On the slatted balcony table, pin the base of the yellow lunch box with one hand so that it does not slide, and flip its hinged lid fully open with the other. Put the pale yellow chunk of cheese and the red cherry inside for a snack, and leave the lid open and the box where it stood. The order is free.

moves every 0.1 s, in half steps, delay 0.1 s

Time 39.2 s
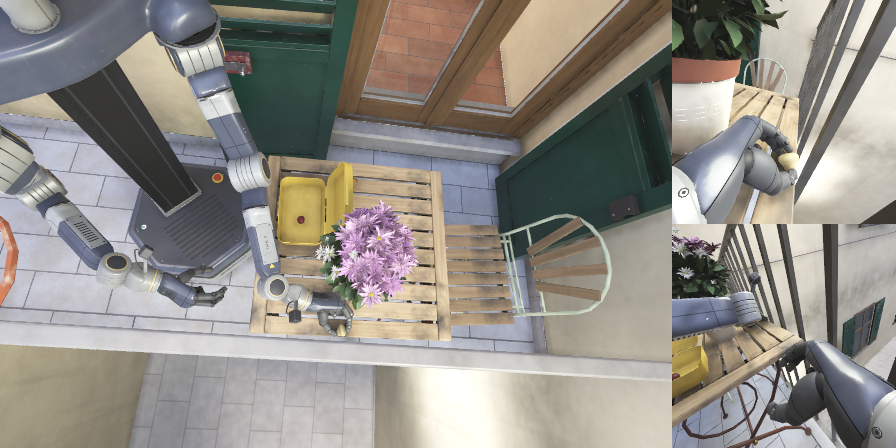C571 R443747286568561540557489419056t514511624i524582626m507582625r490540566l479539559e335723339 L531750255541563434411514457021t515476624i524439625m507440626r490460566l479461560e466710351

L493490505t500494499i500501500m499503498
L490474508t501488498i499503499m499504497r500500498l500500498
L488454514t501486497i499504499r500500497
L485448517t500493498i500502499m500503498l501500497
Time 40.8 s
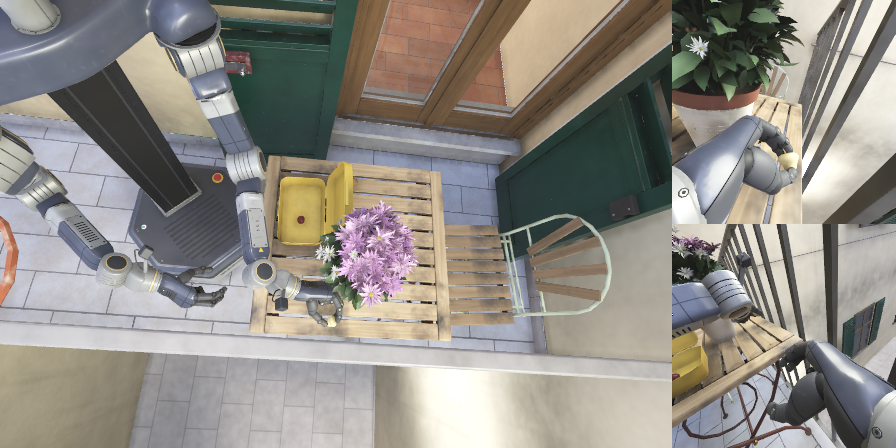C571 R443747286568561540557490419056t514511624i524582626m507582625r490540566l479539559e335723339 L521740262541563434410513457018t515474624i524440625m507442626r490458557l478459552e461718361

L426486557t500490498
L428486565503498503500t501489497i499504499m499506497
L436486575507496506500r500499499
L453484585510496509500
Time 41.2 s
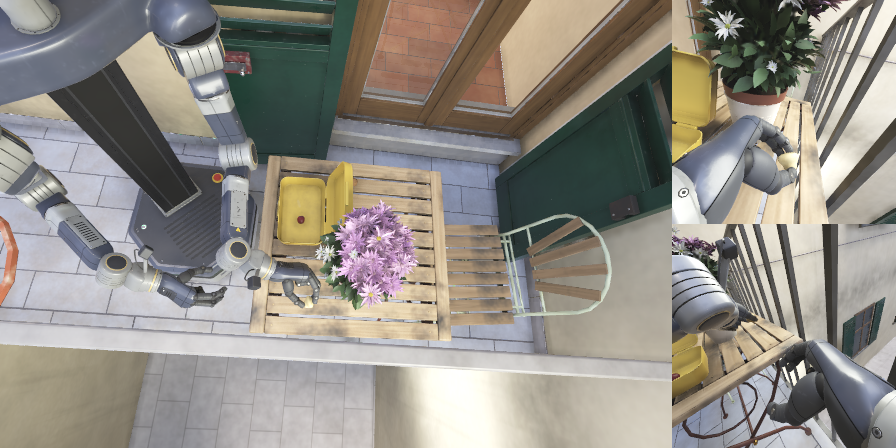C571 R443747286568561540557490419056t514511624i524582626m507582625r490540566l479539559e335723339 L503736277540566436411513456017t515473624i524440625m506442626r490458556l478458551e452725375

L470486593513494510500
L484488598515494509500
L496488599515494511500
L503488601514492514500
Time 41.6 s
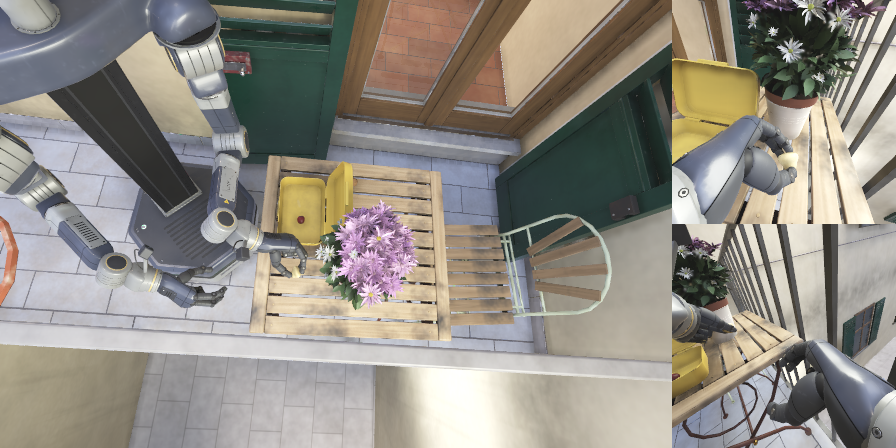C571 R443746286568561540557490419056t514511624i524582626m507582625r490540566l479539559e335723339 L498734295538573443412511455017t515473624i523440625m506442626r490457556l478458551e447728385

L503490601516492513500
L502490599515492511500
L504490598515492511500
L505490600516494513500
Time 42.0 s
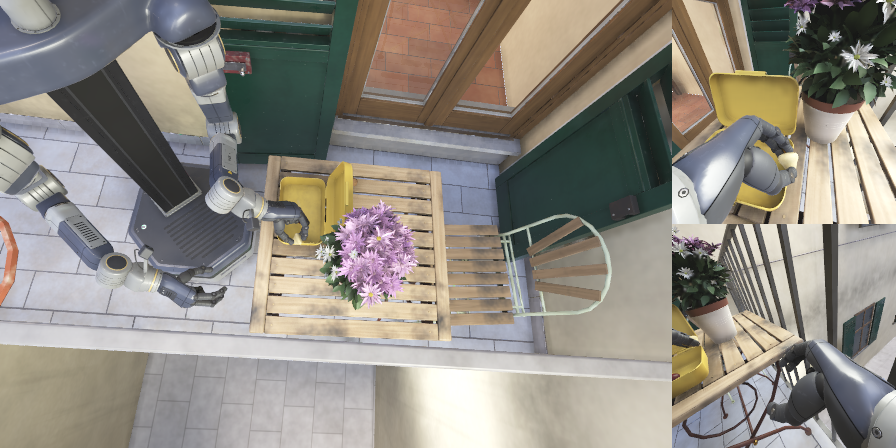C571 R443747286568561540557490419056t514511624i524582626m507582625r490540566l479539559e335723339 L498732320533583456414508450017t515473624i523440625m506442626r490457556l478458551e439729398

L503496596515494511500t499489498
L502506588513494510500
L504522568509494507500
L505538543506496504500t500491498m500505498
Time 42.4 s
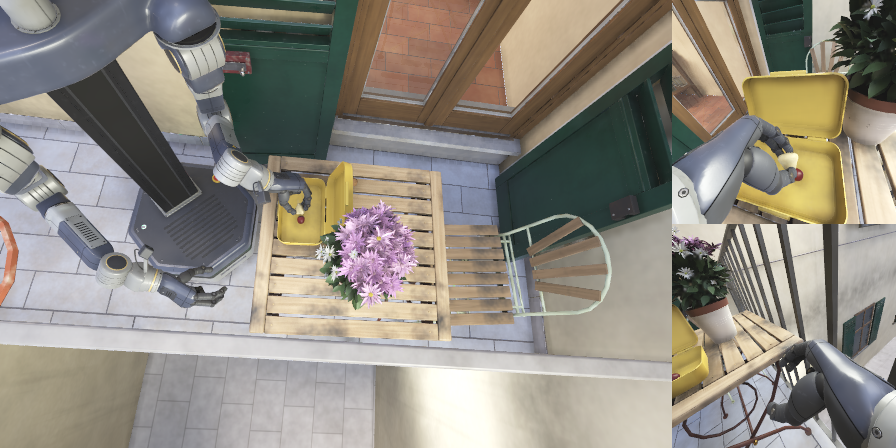C571 R443746286568561540557490419056t514511624i524582626m507582625r490540566l479539559e335723339 L499732339528590465415506448017t514473624i523440625m506442626r490457556l478458551e433728404

L504550524t500492498i500503499
L504552514t500493498m500504498
L501548508
L500538504500500500500
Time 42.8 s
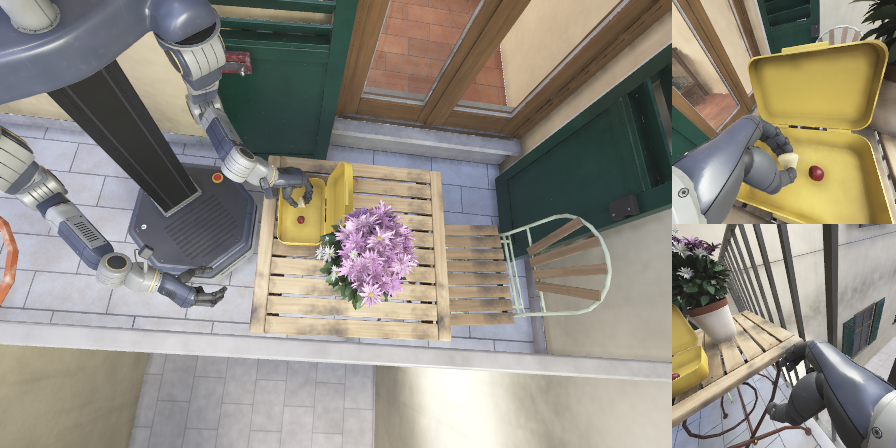C571 R443747286568561540557490419056t514511624i524582626m507582625r490540566l479539559e335723339 L500742346526591468416506447018t514473624i524440625m506441626r490457556l478458551e427726411

L501526502
L500518500
L498510501
hold
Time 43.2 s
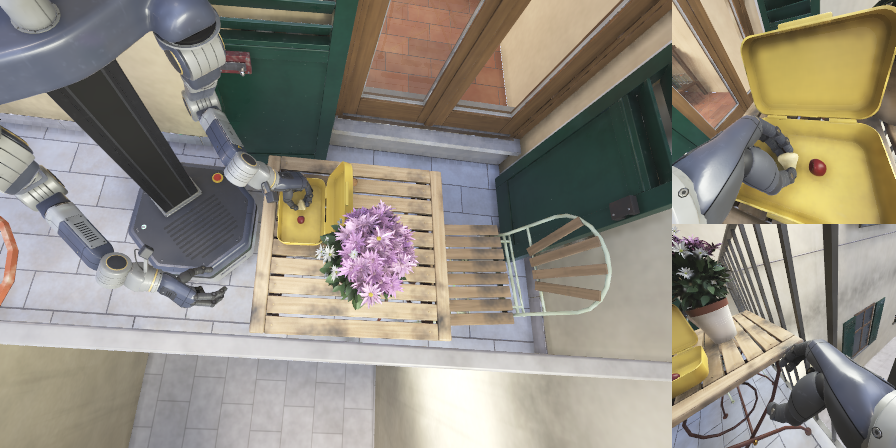C571 R443746286568561540557490419056t514511624i524582626m507582625r490540566l479539559e335723339 L501749346527591468416506447017t514473624i524440625m506442625r490457556l478458551e425725413

Lt500491498i499505499m500504499
Lt501490498m500505499
Li498506498
Lt500495499i499503499m500502499
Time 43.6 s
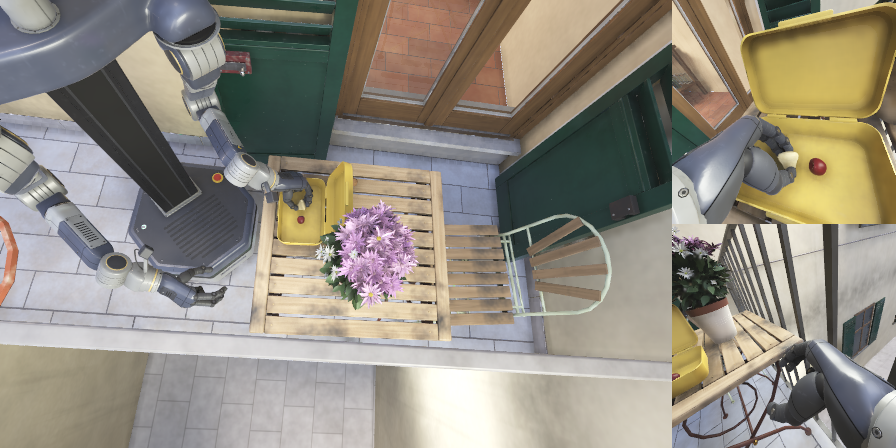C571 R443747286568561540557489419056t514511624i524582626m507582625r490540566l479539559e335723339 L500749346527591468416506447016t514472624i524439625m506442626r490457556l478458551e424725413

Lt500501500i500500499m500500499
Lt500502500i501499500m500498499
Lt500503500i500497500m500497500
Lt500504500i500496500m500496500
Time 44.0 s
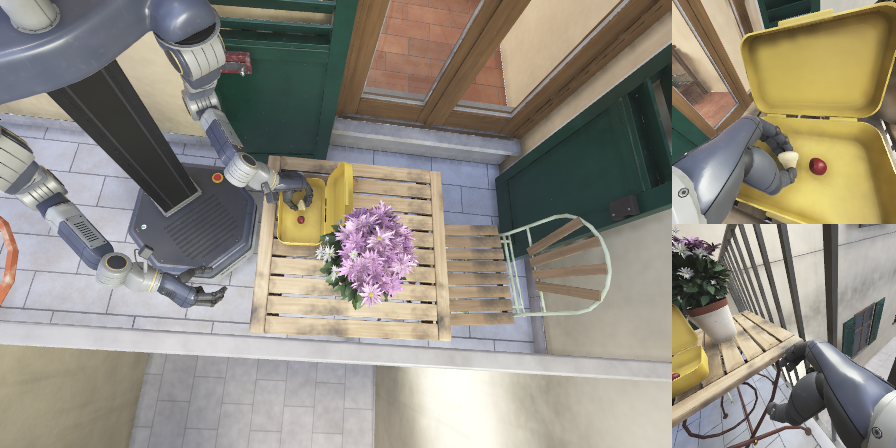C571 R443747286568561540557490419056t514511624i524582626m507582625r490540566l479539559e335723339 L500749346527591468416506447019t514474624i524438625m506441625r490457556l478458551e424725413

L500500500t500507500i500491500m500486501r500501502l500501501
Lt500515500i500483500m500475500r500503503l500500503
Lt500515500i500482500m499474499r500501505l500501503
Lt501510500m499476498r500501503l501502506
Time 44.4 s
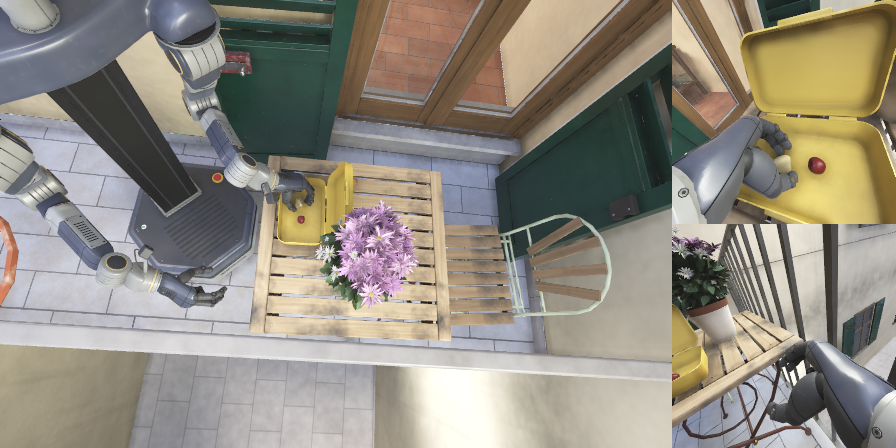C571 R443746286568561540557490419056t514511624i524582626m507582625r490540566l479539559e335723339 L500749346526591468416506447038t514481624i524429625m506429625r490458558l478459552e425725413

Lt500506500m500494500r500500502
Lm501503501r500499504l500500503
Lr500499504l500500502
Lm500504501
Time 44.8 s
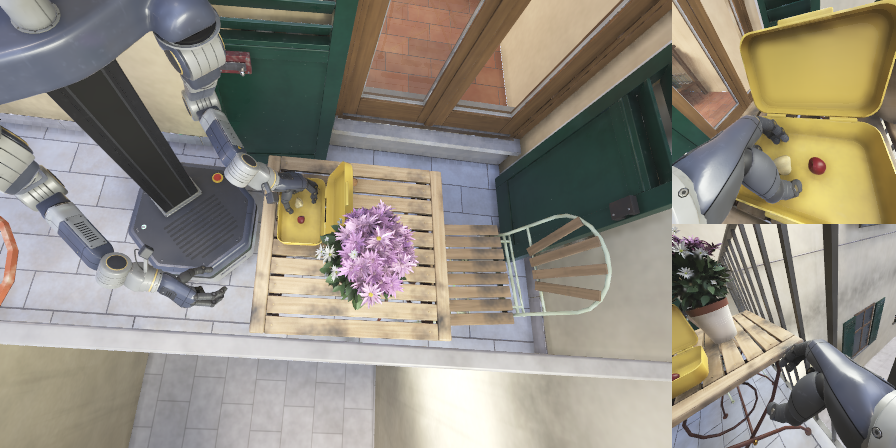C571 R443746286568561540557490419056t514511624i524582626m507582625r490540566l479539559e335723339 L500749346526591468416506447063t515492624i524416625m506411625r490459562l478461558e425725413

Lr500500501
L498494501r500501501l501500501
L498486501
L499472503t500499501
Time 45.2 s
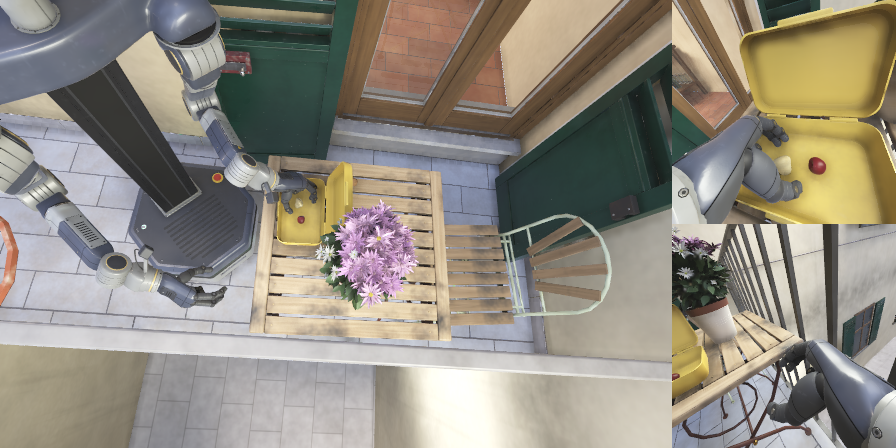C571 R443747286568561540557490419056t514511624i524582626m507582625r490540566l479539559e335723339 L500749346526591468416506447062t515492624i524416625m506415625r490458565l478461559e425725413

L499456503r500501501
L494444502t500498500
L488438503
L470446502499502498500
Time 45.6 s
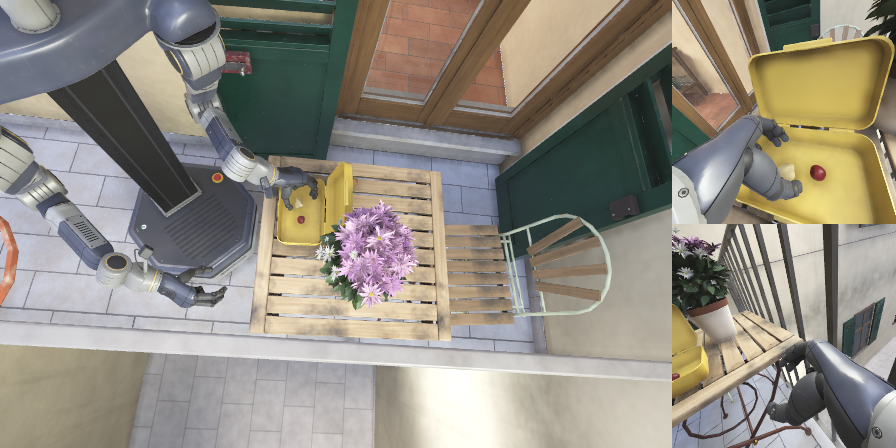C571 R443746286568561540557490419056t514511624i524582626m507582625r490540566l479539559e335723339 L500740346526591468416506447061t515491625i524416625m506415625r490460566l479461560e427726411

L444462502497502497500
L425480503494502496500
L415494503494504496500
L411502500494504496500
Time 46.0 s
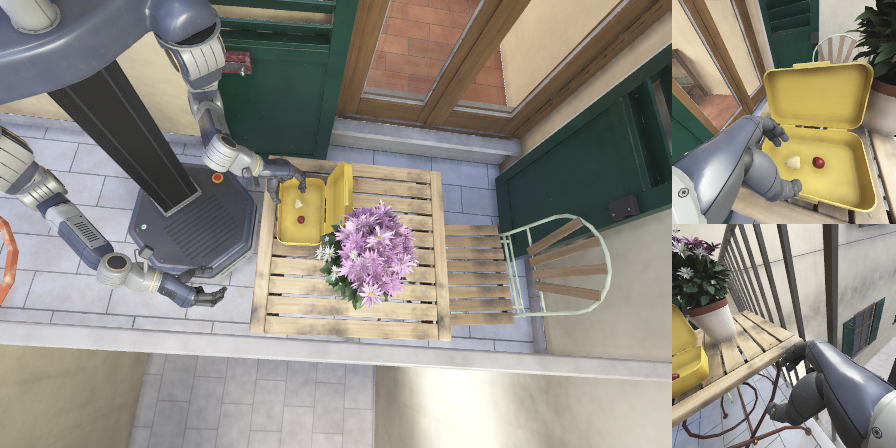C571 R443747286568561540557490419056t514511624i524582626m507582625r490540566l479539559e335723339 L489731347528590466415506448060t515490624i524416625m506415625r490460566l479461560e427725415

L411504500494504496500
L414504501494504496500
L418504500494504496500e496488526
L430502499494504496500e481488517
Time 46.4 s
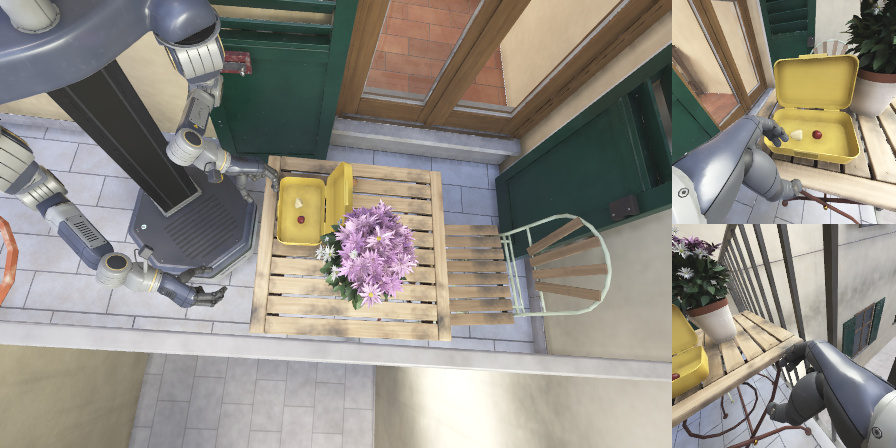C571 R443746286568561540557490419056t514511624i524582626m507582625r490540566l479539559e335723339 L470732347530587461414507450060t515490624i524416625m506415625r490460566l479461560e428722424

Re495500493 L452502500e475488513
L474502500e481492506
L489500500
hold
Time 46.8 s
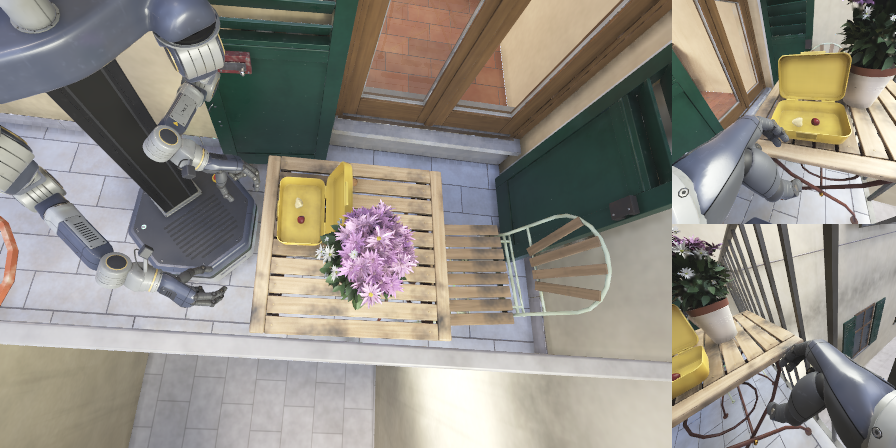C571 R443746286568561540557490419056t514511624i524582626m507582625r490540566l479539559e334723338 L458732347531585458413508451060t515490624i524416625m506415625r490460566l479461560e423719427

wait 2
L500500500
hold
L502502499
hold
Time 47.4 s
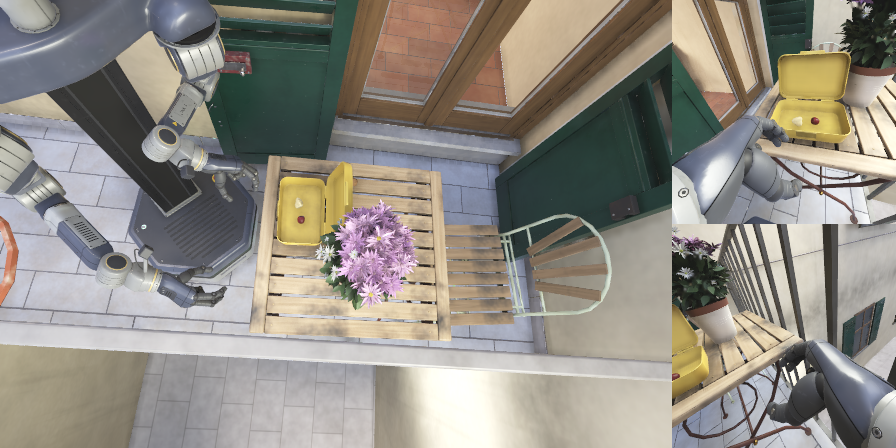C571 R443746286568561540557490419056t514511624i524582626m507582625r490540566l479539559e334723338 L458732347531585458413507451060t515490624i524416625m506415625r490460566l479461560e423719427

L500500500
hold
hold
hold
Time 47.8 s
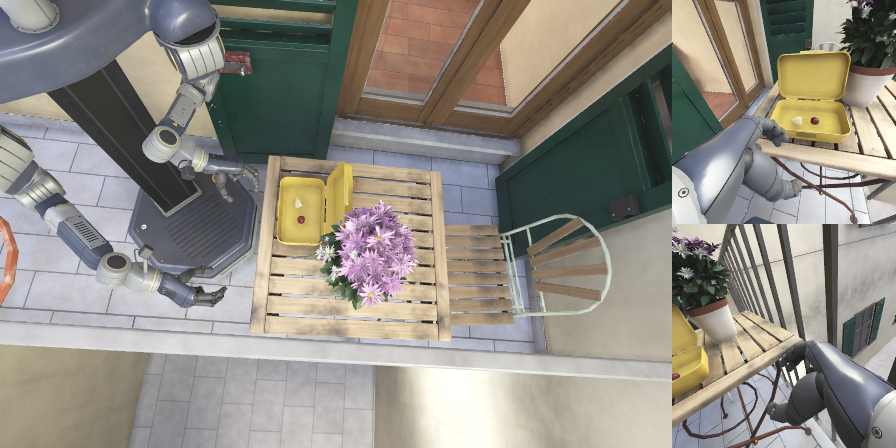C571 R443746286568561540557489419056t514511624i524582626m507582625r490540566l479539559e334723338 L458732346531585458413507451060t515490624i524416625m506415625r490460566l479461560e423719427

hold
hold
hold
hold
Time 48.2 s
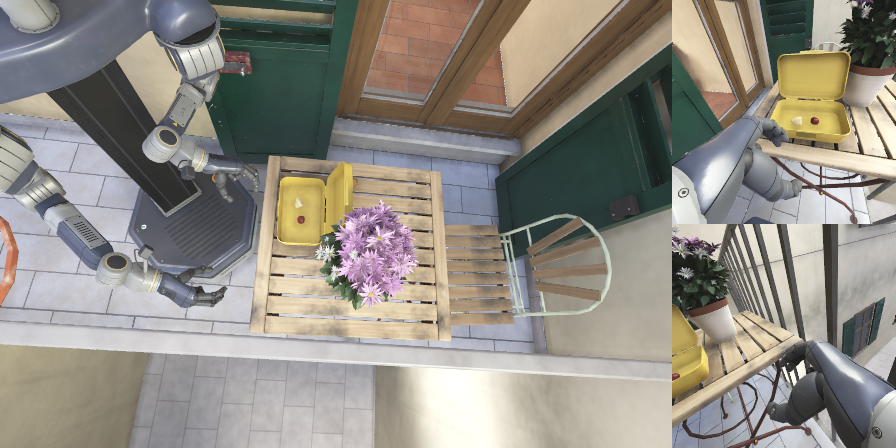C571 R443746286568561540557489419056t514511624i524582626m507582625r490540566l479539559e334723338 L458732346531585458413507451060t515490624i524416625m506415625r490460566l479461560e423719427

done
